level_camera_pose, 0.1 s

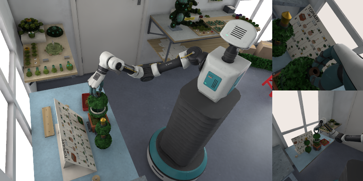R -137 869 803, 0 100 0, -61 0 -80, 17, tips 15 29 124, 23 61 126, 6 60 125, -11 43 56, -22 42 51. Base. Camera 1197, 8 71 70, 99 -11 0
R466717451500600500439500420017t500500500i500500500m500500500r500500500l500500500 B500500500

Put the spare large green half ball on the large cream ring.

R466724451500600500440500420001t502514496i499492497m500495498l501499501
